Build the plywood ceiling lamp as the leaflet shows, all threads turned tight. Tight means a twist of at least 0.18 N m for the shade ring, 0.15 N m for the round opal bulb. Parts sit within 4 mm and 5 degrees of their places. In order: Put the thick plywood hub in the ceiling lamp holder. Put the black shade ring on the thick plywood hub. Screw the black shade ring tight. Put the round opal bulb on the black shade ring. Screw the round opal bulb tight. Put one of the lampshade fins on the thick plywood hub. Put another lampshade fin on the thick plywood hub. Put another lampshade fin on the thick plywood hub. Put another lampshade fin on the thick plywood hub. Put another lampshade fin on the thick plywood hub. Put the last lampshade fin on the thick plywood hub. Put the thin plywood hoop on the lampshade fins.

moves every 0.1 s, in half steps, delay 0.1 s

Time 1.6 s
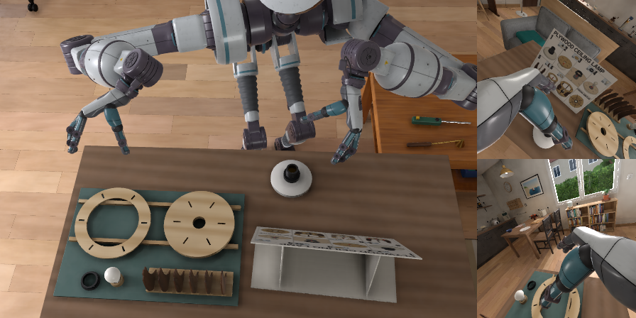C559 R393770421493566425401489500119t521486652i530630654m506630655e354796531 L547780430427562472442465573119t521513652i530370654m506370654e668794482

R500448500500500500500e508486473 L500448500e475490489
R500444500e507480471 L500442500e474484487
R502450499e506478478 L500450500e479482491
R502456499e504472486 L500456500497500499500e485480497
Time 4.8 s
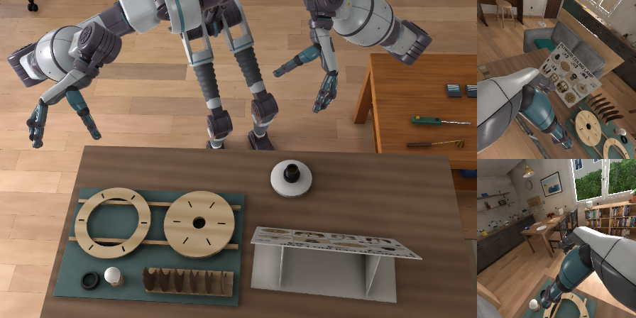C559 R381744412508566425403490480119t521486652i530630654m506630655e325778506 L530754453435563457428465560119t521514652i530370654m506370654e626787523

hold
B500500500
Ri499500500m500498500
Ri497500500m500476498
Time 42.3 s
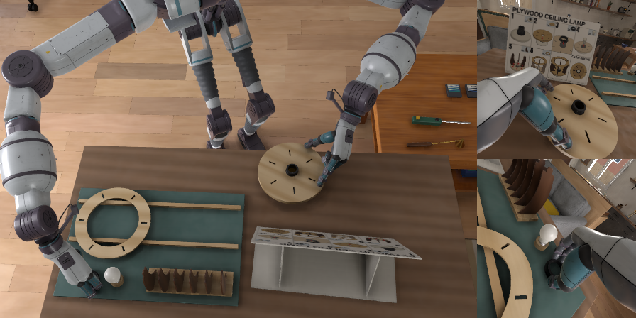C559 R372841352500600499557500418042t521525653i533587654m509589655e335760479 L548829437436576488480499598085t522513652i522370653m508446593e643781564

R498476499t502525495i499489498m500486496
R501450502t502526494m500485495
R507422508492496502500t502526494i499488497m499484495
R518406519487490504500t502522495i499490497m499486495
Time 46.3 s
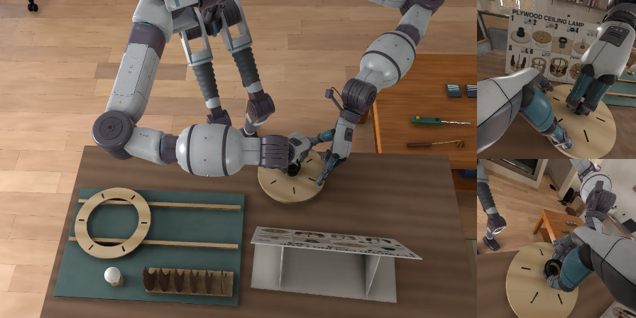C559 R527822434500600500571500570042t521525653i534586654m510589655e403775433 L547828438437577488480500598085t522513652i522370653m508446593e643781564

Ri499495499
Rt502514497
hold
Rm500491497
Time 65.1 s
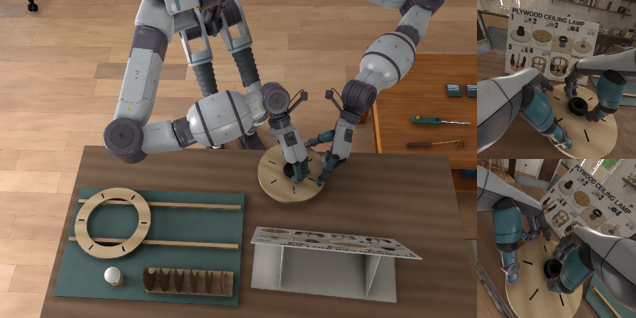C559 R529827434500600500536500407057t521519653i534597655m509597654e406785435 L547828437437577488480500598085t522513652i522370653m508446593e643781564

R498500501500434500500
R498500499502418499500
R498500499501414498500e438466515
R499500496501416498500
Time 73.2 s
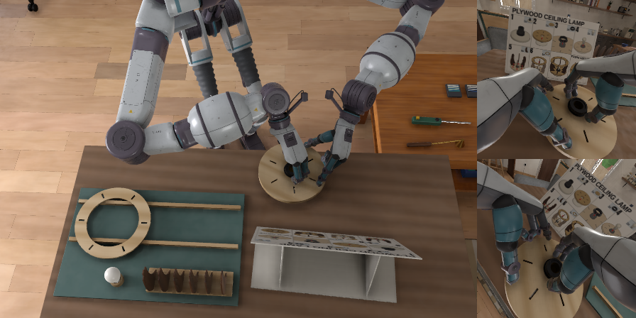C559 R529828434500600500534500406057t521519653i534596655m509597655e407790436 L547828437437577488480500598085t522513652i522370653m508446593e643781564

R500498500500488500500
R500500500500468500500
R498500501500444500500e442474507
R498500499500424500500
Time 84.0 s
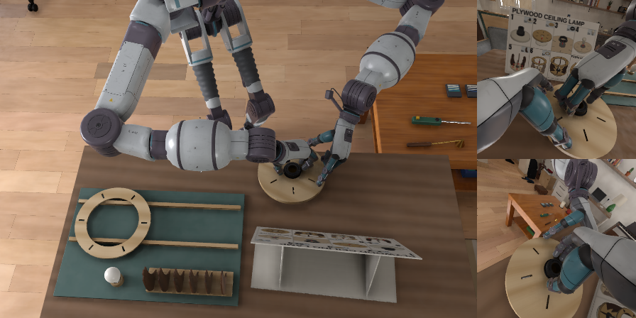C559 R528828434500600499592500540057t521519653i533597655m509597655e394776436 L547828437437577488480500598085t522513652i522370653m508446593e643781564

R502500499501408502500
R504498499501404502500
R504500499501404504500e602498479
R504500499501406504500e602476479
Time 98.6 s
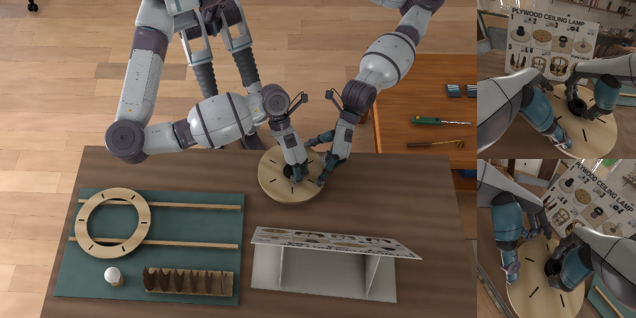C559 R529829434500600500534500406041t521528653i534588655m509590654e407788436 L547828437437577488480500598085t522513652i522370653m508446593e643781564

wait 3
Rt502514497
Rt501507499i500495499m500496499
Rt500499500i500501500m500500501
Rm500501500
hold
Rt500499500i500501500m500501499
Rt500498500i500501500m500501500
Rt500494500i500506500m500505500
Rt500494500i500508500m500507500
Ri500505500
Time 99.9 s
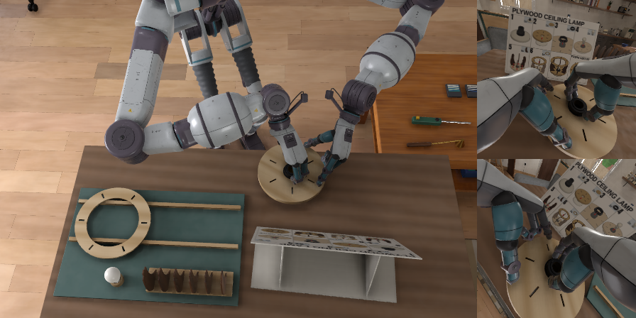C559 R529829434500600500534500406048t521524653i534592655m509593654e407788436 L547828437437577488480500598085t522513652i522370653m508446593e643781564

Rm500501500
hold
Rm500498500
hold
R500498500
hold
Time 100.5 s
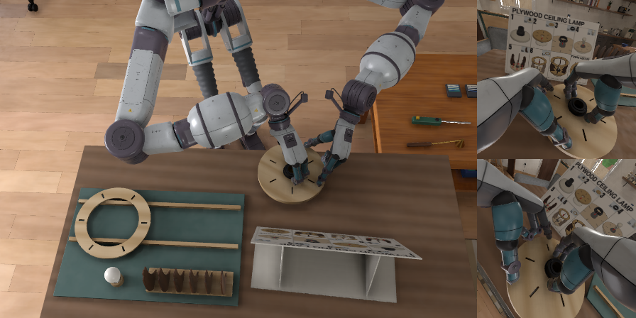C559 R529829434500600500534500406057t521520653i534597655m509597654e407788436 L547828437437577488480500598085t522513652i522370653m508446593e643781564

R500496500
R500498500500488500500
R500498500500466500500e461480501
R498500499500440500500
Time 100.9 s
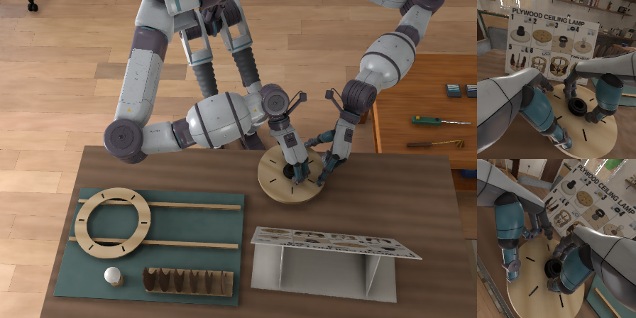C559 R529829434500600500540500409057t521519653i534597655m509597654e406788436 L547828437437577488480500598085t522513652i522370653m508446593e643781564

R496500499500418500500
R496500499501412498500e429468515
R498500499501416498500
R499500498501420498500e464464505
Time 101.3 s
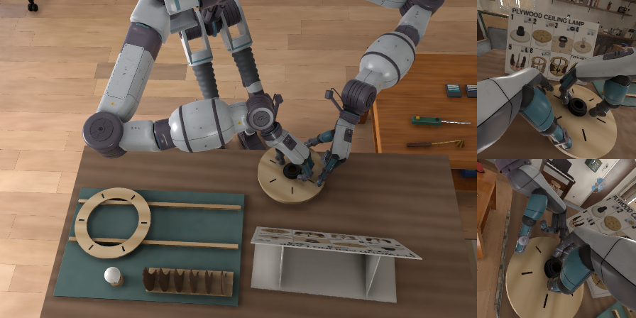C559 R528829434499600499588501452057t521519653i534597655m509597654e391779438 L547828437437577488480500598085t522513652i522370653m508446593e643781564

R502500499503424497500e479440494
R499498498504428499500e498426486
R499500498502430499500e510446486
R499500498502430499500
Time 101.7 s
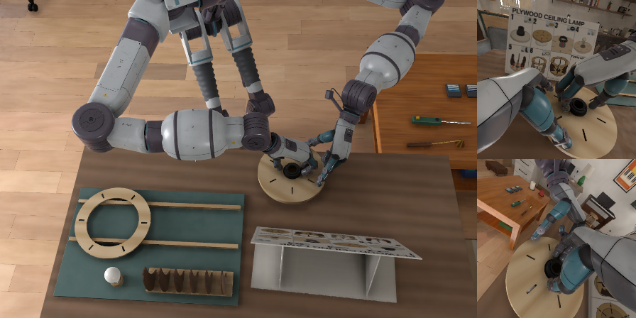C559 R528829434500600499600500505057t521519653i534597655m509597654e390767436 L547828437437577488480500598085t522513652i522370653m508446593e643781564

R499500498504430499500
R501500498502428501500
R502502499502422501500e557514483
R502502499502412501500
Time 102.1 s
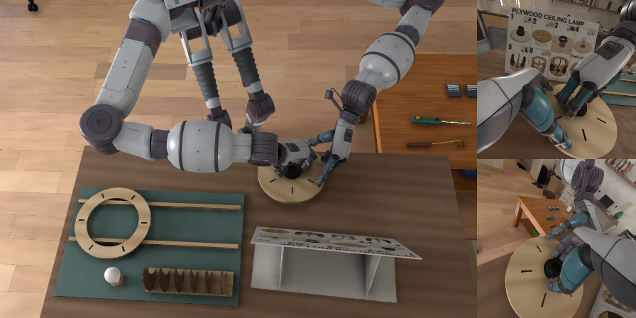C559 R528829433501600499583500556057t521519653i534597655m509597654e398769433 L547828437437577488480500598085t522513652i522370653m508446593e643781564

R502500499501404502500
R504500501501398502500e604502479
R504500499501400504500
R504498499499406504500
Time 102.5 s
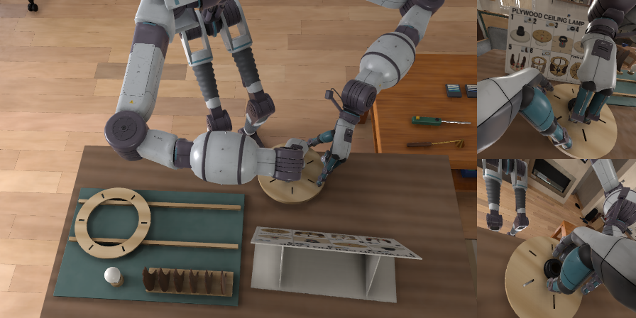C559 R528829433502600500534500594057t521519653i534597655m509597654e412771430 L547828437437577488480500598085t522513652i522370653m508446593e643781564

R502500501499422504500e583488491
R501500502499442504500
R501500502499464504500
R500502500499484502500
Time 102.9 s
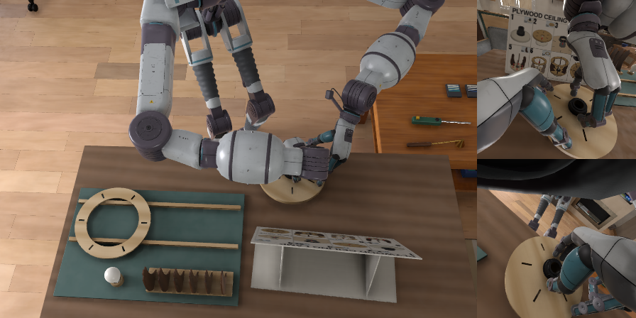C559 R528829433501600500483500599057t521519653i534597655m509597654e429770428 L547828437437577488480500598085t522513652i522370653m508446593e643781564

hold
hold
R501500502501500502500
hold
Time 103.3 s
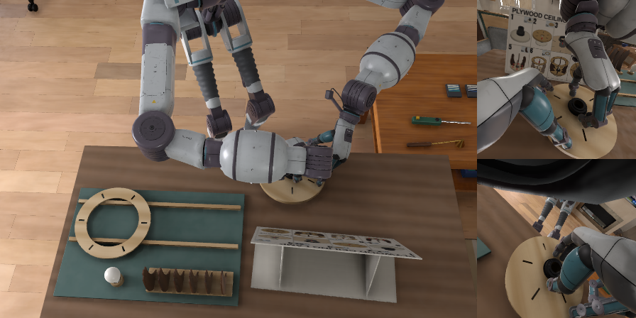C559 R528829433501600500479500598057t521519653i534597655m509597654e431770428 L547828437437577488480500598085t522513652i522370653m508446593e643781564

R500500500
hold
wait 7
R500502500t500502500i500497500m500497500
Rt500506500i500493500m500494500
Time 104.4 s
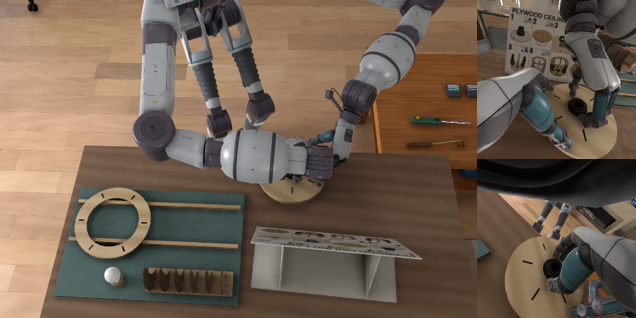C559 R528829433500600500479500598057t521519653i534597655m509597654e432770428 L547828437437577488480500598085t522513652i522370653m508446593e643781564

R500504500t500509500i500495500m500495500
Rt500504500i500495500m500495500
Rt500498500i500495500m500495500
R501502502t500499500i500499500m501500500
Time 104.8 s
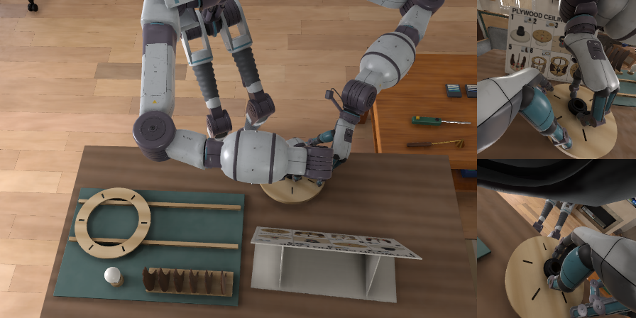C559 R528829433500600500479500598046t521525653i534591655m509591654e432770428 L547828437437577488480500598085t522513652i522370653m508446593e643781564

Rt501510499i499495499m500497499
R500502500500502500500t502522496i499491498m500492497
R499500498500518500500t503529493i498486497m499488496
R498500501500536500500t502527493i499487497
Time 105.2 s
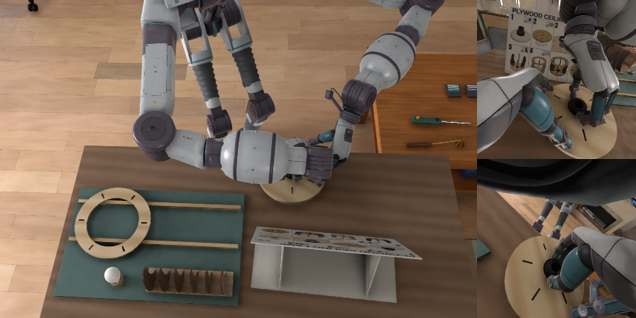C559 R528830433500600500480500598043t521526653i534589655m509589654e432770428 L547828437437577488480500598085t522513652i522370653m508446593e643781564

R498500501500558500500t502526494i498486497m499487496e447504504
R498500501499574498500t502524494i499487497
R498500501499584498500t503523495i498488497e411502510
R498500501499588498500t503521496i499489498m500489497
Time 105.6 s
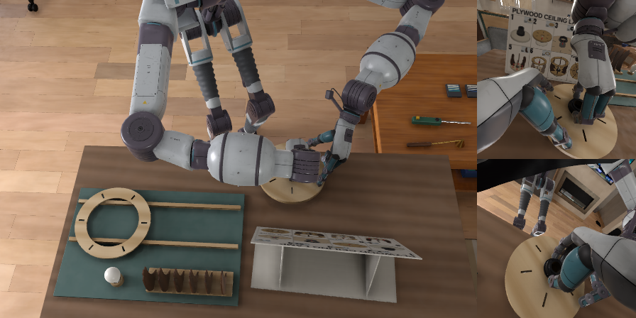C559 R528830433499600500527500596042t520526653i534588654m508589654e417771430 L547828437437577488480500598085t522513652i522370653m508446593e643781564

R498500501499590498500t503520496e403494517
R496500501499590498500t503519496i499490498m500490497
R497502503499586498500i498491498 L500506500
R499502502499582496500t502517497m500491498e431482519 L499510498502500499500
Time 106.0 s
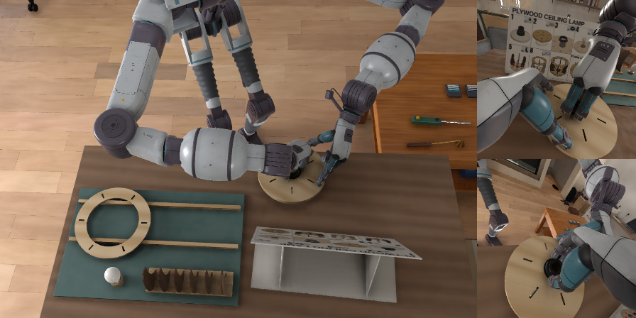C559 R528830433499600500575501566042t520526653i534588655m509589654e403770432 L547829438437577488480500598085t522513652i522370653m508446593e643781564

R499502502499578496500i499492498 L499512498
R499500502499570498500t502516497m500492498 L500508500
R499500502499558498500 L501508502
R501500502499544498500t503516497e483492505 L500504500
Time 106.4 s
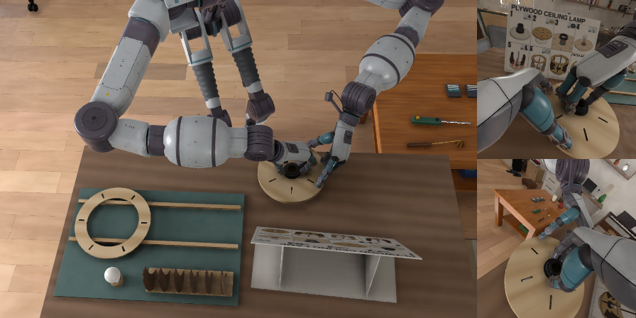C559 R528830433499600500599501514042t520526653i534588654m509589654e391766435 L547831437437577488480499598085t522513652i522370653m508446593e643782564

R501500502499526498500 L500504500
hold
R500500500500504500500t505516498 Lt499500500
R502500499500502500500
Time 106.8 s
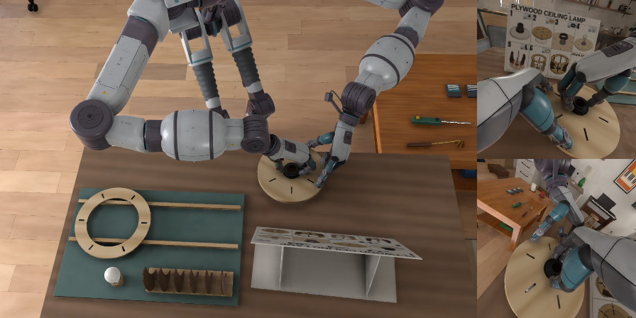C559 R528830434500600500600500493042t519526653i534588654m509589654e389766436 L547831437437577488481499598086t522514652i522370653m508446593e643782564

hold
Lt498500500
R501500502 Li499501500
Rt505515497i498493499
Rm500493498 L500504500
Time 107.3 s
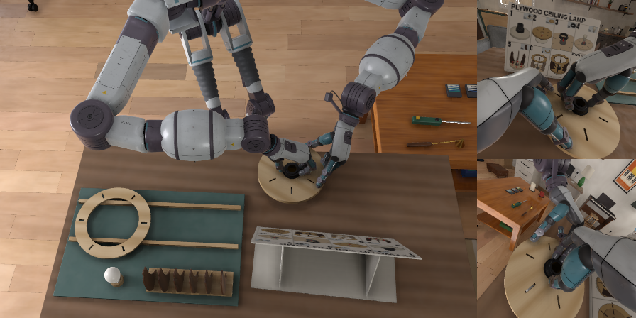C559 R528830434500600500600500492042t519526653i534588654m509589654e389766436 L547831437437577488480499598086t522514652i522370653m508446593e643782564

L500506500
L500508500i498501500
R500500500500514500500 Lt498500500
R500500500500530500500
R500500500500536500500
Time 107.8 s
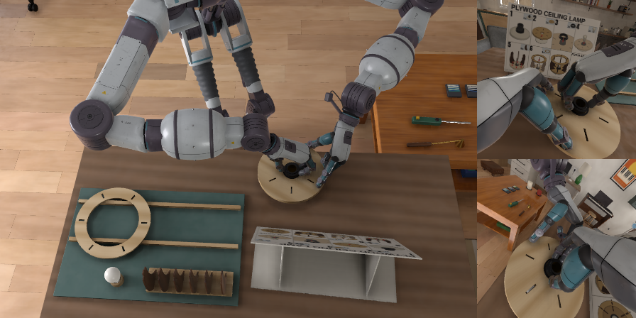C559 R528830434500600500599500486043t519526653i533588655m509589655e389766436 L547831437437577488481499598086t522514652i522371653m508446593e643782564

R502500499500538500500 Lt497499500
R502500499500540500500t508515497m500491497e508508498 Li498503500
R502500499500542500500 Li498504501
R502500499498542501500 Li498505501
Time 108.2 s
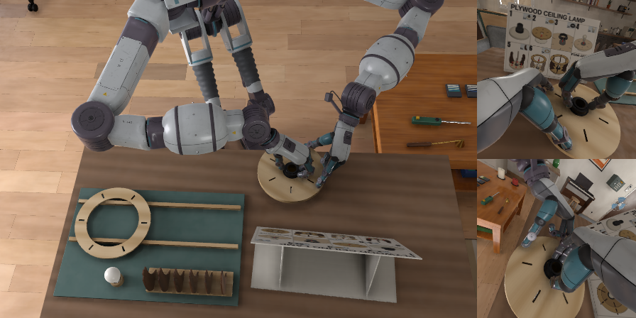C559 R528830434500600501592500460042t517526653i534588655m510590655e389768436 L547831437437577488481499598086t521514652i522370652m508446593e643782563

R502500499498540501500 Li498507502
R502500499498532501500t510516498 Li498508502
R501500498498526501500 Li498509502
R501500498500516500500 Li498509502
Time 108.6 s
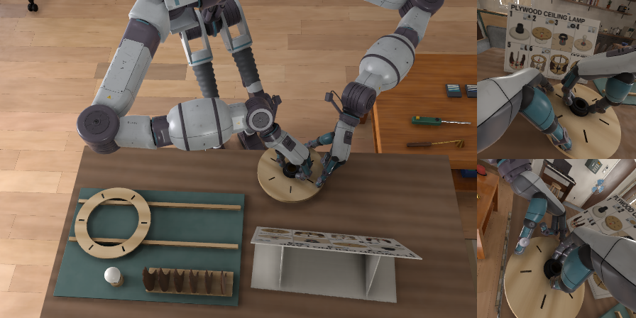C559 R528830434500600500579500439042t517525653i534587655m510588654e392771436 L547831437437577488481499598086t520515651i522373653m508446593e643782563

Rt511516498m499495499 Lt500497501i498509502
Li498509502
Lt500496501i498509502
Rt510515498i499494499m500497499 Li498509502
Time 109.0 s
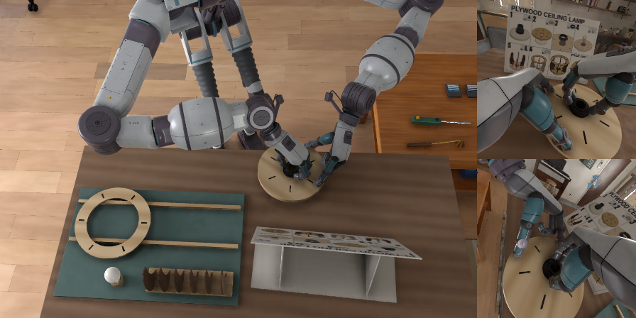C559 R528830434500600500576500435041t519525653i534587655m509586654e393772436 L547831437437577488481500598083t521515652i522376654m508446593e643783564

Rt509514498m500498499
Ri499495499 Li498509502
Rt508513498
Lt499496501i498509501
Li498507501
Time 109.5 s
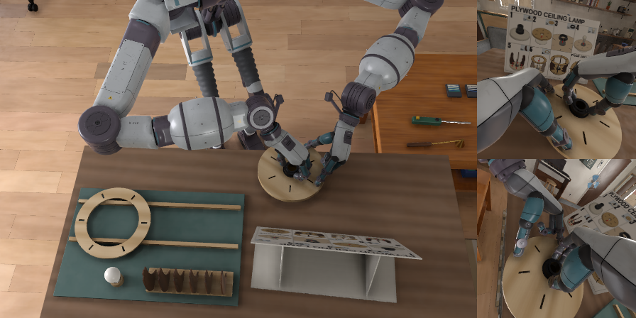C559 R528829434500600500576500435042t520525653i534588655m509586653e393772436 L547831437437577488481500598082t522514652i522378655m508446593e643783564

Rt508514498 Li498505500
Lt499497500
hold
Lt499497500i498507501
Lt499495501i498508502
Lt499495501i498509502
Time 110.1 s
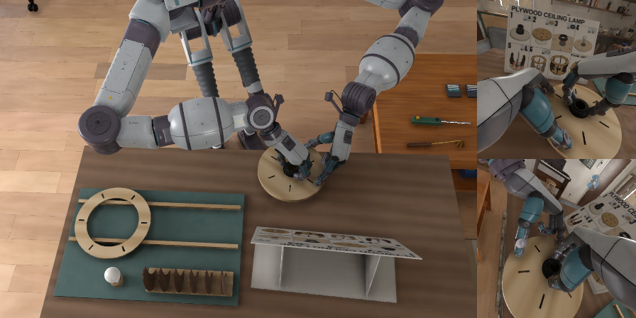C559 R528829434500600500576500435042t521525653i534588655m509586653e393772436 L547830437437577487481500598080t522512651i522379655m508446593e643783564

Rt506512498m500499500 Lt498495501i498508501
Rt503505500i499498500 L501506502i498506501
Rt499500500i500501500m500501500 L501498502i498504500
Rt500499500 L498496501t498497501i498504501
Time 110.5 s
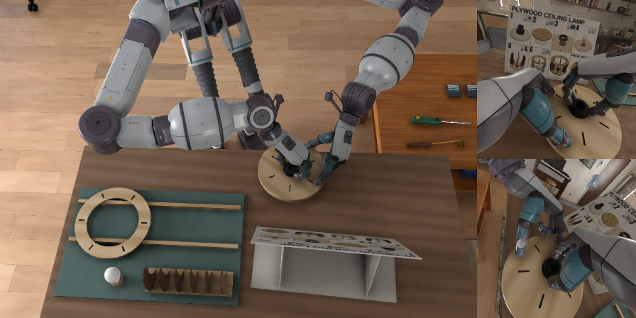C559 R528829434500600500576500435043t521524653i534588655m509586653e393772435 L547830437437577487481500598075t522509652i522382656m508446593e643782564

Ri500501500m500502500 Lt499502500i498502500
Rt501500500i500501500 L500500500t501505500i500501500
Rt501499500i500503500m500503500 Lt501506499i500499499
Rt501495500i500507500m500507500 Li501498499
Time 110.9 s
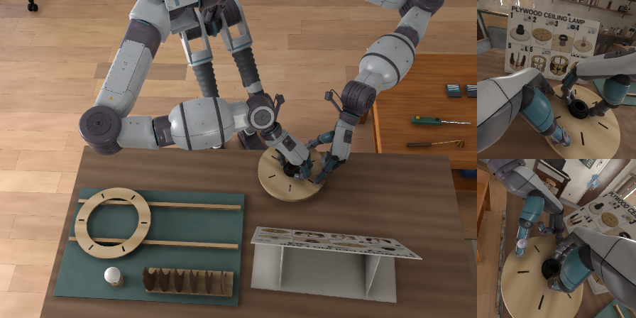C559 R528829434500600500576500435046t520522653i534589655m509587653e393772435 L547830437437577488480499598075t520510652i520384656m508446593e643782564

Rt501492500i500510500m500511501 Li501499500
Li501500501
Rt500498500m500506501 Li501492499
Li500489497
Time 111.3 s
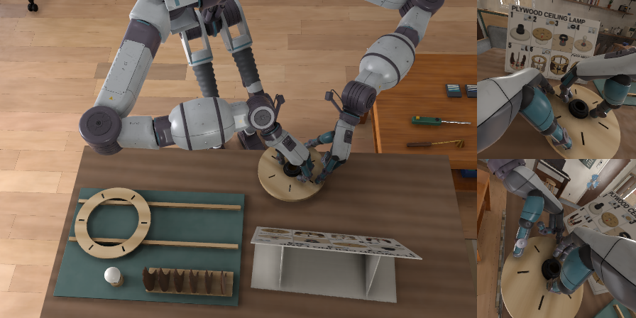C559 R528830434500600500576500435064t521515653i534599655m509598654e393772435 L547830437437577488480499598080t521514652i521382656m508446593e643782564

Li500490497
hold
hold
hold
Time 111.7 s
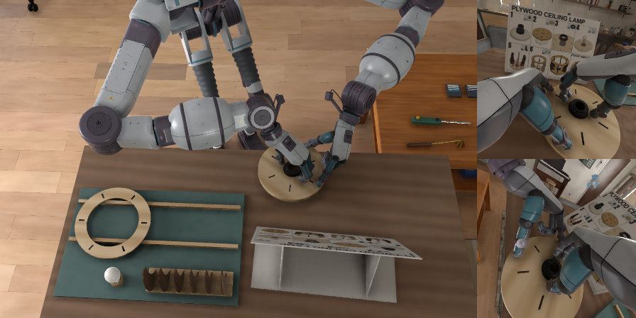C559 R528830434500600500576500435063t521516653i534600655m509599655e393772435 L547830437437577488480499598085t521514652i521371653m508446593e643782564

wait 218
R499500502500488500500t500502500i500499500m500499500e492486500 L500498508498500501500
R500498506500474500500t500503500i500498500m500498500 L500498515496500499500
R500496508500466500500t500504500 L502500512
R499496509500466500500t500507499i500497499m500497499 L501504504
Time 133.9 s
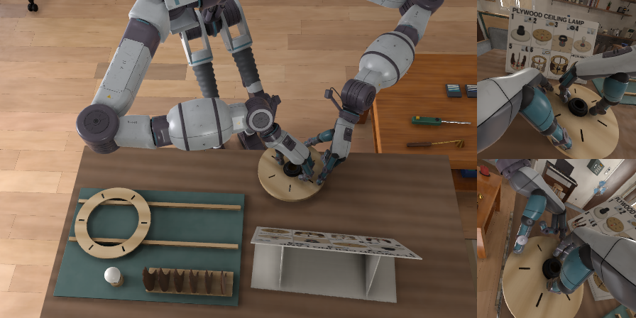C559 R528829435500600500585500448059t521518653i534598655m509598655e391769436 L547830439438577487480501598085t521514652i521371653m508446593e643782566

R497498505500468500500t500501500i500499500m500499500 L500508500
R499500502500474500500t500504500i500497500m500497500 L499508498
R501500502502486499500t500499500i500499500m500499500
R501502502t500504500i500496500m500496500
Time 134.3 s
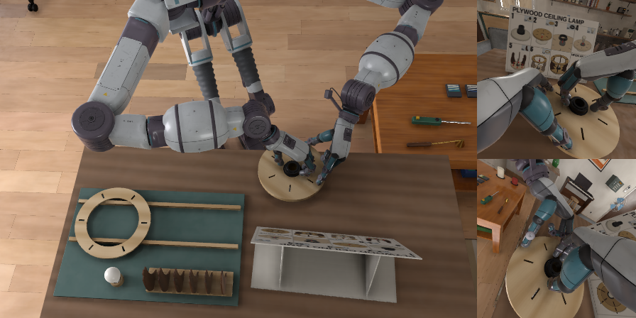C559 R528829436500600499593500464054t521522653i534596655m509596654e389768436 L547831439437577487481501598086t522515652i521371653m508446593e643783566

R500504500t500504500i500495500m500495500
R500504500500500500500 L500502500
Rt500504500i500495500m500501500 Lt499499500
Rt500504500i500495500m500501500
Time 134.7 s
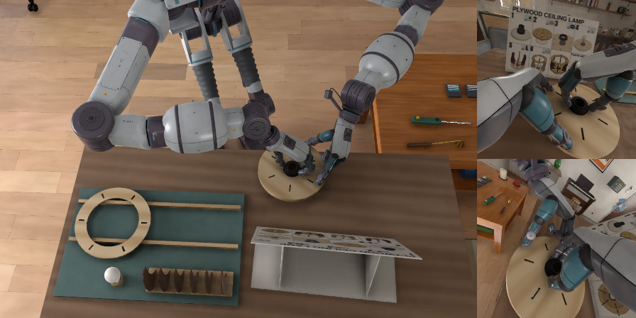C559 R528829436500600500593500464046t522526653i534591655m509592654e389768436 L547831439437577487481500598086t522514652i521371653m508446593e643783566

R498502501t499500500i500499500m500499500
Rt501510498i499495499m500493499 Lt498498500
Rt502521495i498490498m500488497
Rt502527493i498486497m499486496
Rt502525493
Ri499486497m500485496
Rt502524494i499487497 Lt498497500
Rt502522494m500486496 Lt498495500
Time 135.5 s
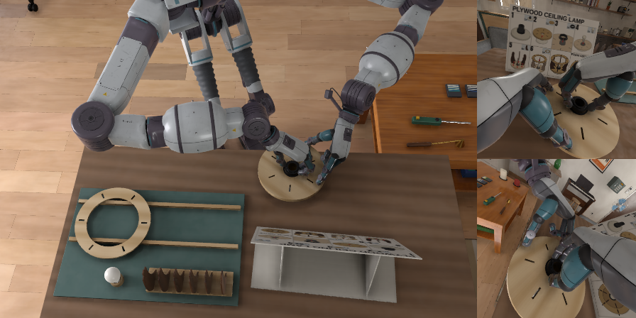C559 R528830436501600500593499464041t522529653i534589654m509592655e389768436 L547831439437577487480500598085t522514651i521371653m508446593e643783566

Rt501521495i498488498 Lt498494501
Rm499487496 Lt498494501
Rt501519496i498489498m500488497 Lt497495502
Ri499490498 L499506498
R499500498500506500500t501518496
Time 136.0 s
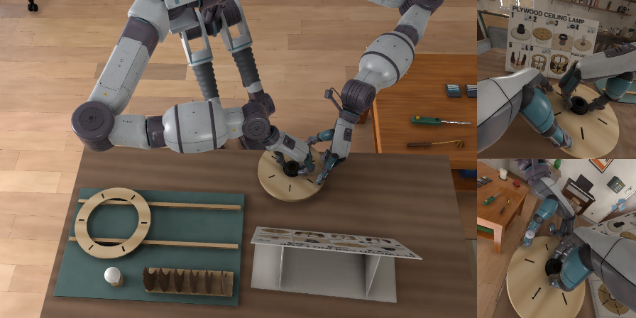C559 R528830436501600500593499464041t522529653i534589655m509592655e389768436 L547831440437577488481500598083t523512651i521371653m508446593e643782566

R500500500500520500500t501517496m500489497 L500508500
R500500500501532502500i498491498e513506496 L500510500
R501500498501538502500t503516497 Lt496497499
R501500498500538500500t505517497i498492498 L499508498t495498499
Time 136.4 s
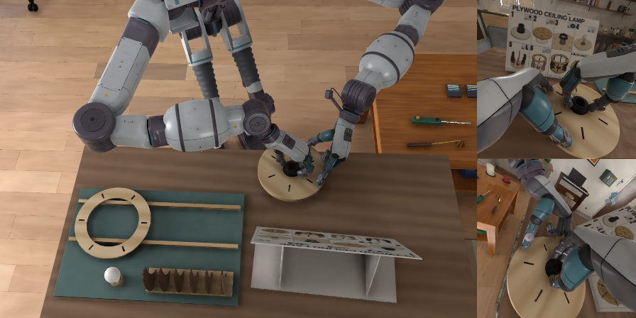C559 R528830437500600500586500450041t518528653i534588654m510592655e391770436 L548831440437577488481499598081t523510653i521371653m508446593e643782566

R499500498500538500500t508517497m499490497 Lt495497500
R501500498500540500500e529510491
R501500498498540501500t511517497i499495499
R503500497498536501500
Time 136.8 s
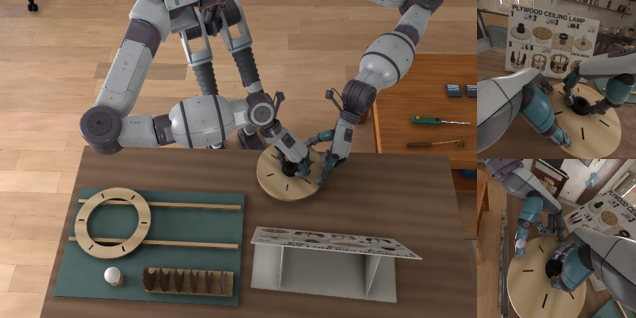C559 R528830437501600501572500430041t515527653i534586654m510591655e394772435 L548831439437577488481499598081t522510652i521371653m508446593e643782566

R504500499499528502500t513517497 Lt495497500
R504500499501520502500m499491498
R503500497500512500500t515518497
Lt496496501
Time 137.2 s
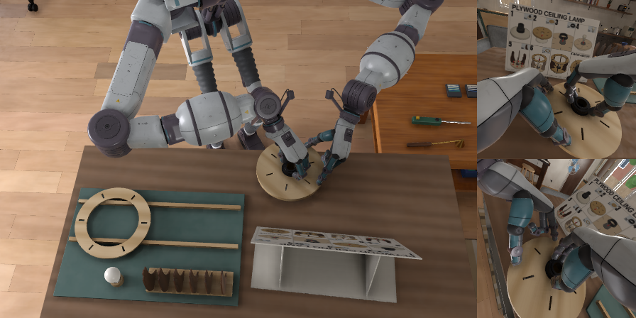C559 R528830437500600500557500418041t518527653i534586654m509591654e399774434 L548831439437577489481499598080t522509652i521371653m508446593e643782565

R501500498 Lt496496501
hold
Rt507517496 Lt495498500
Lt495499499
hold
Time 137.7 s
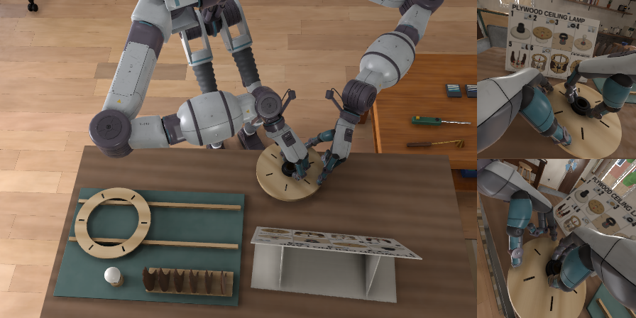C559 R528830437500600500556500417040t522527653i534585654m509591655e400775434 L548831439437577489481499598079t522508653i521371653m508446593e643782565

Lt495498500
hold
hold
Rt506518496i498496499m499491497
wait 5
Rt503510499i499498500m500495499
Rt501500500i500499500m500499500
Rt500499500i500501500m500501500
hold
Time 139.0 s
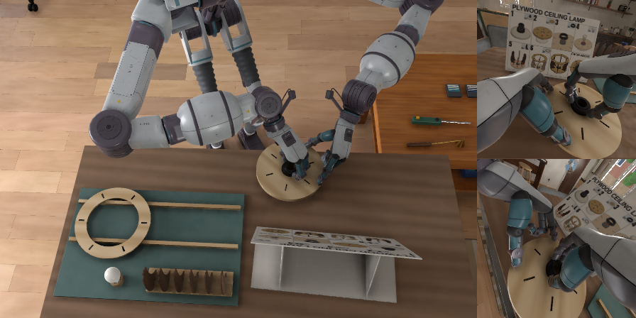C559 R528830437501600500555500417042t521525653i534586654m509591655e400775434 L548831439437577489481499598080t522508653i521371653m508446593e643782565

Rt501500500i500502500m500502500
Rt501500500i500502500
Rt501496500i500506500m500505500
Rt501492500i500511500m500508500
Rt501491500i500510500
